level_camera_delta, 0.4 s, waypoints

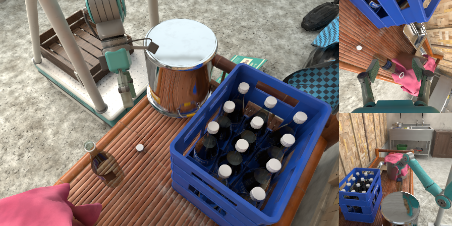R -117 495 357, 18 78 -60, 8 -62 -78, 76. Camera 867, -2 85 53, 100 2 0

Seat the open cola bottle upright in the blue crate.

R424513474511569442497
